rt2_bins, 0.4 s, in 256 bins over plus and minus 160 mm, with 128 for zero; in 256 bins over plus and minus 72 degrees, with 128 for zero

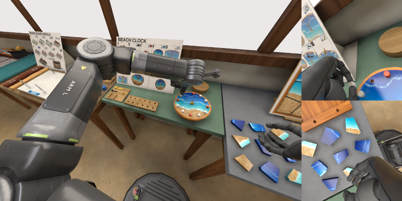R 435 -272 899, 71 34 -61, -55 -26 -79, 20, tips 15 30 125, 21 65 125, 4 65 125, -13 65 121, -27 67 109. L 586 55 854, 3 2 -100, -90 -44 -4, 2, tips 18 -34 106, 18 -58 107, 7 -45 64, -10 -41 58, -22 -41 52. Base. Camera 159 30 1253, 59 29 -75, 37 -93 -7

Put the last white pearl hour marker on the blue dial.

0 128 128 128 128 128 128 200 128 128 128 128 128 128 128 128 128 128 128 128 128 128 128 136 108 114 128 128 128 255 128 128 128 128 128 128 128 128 128 128 128 128 128 128 128 128 128 128
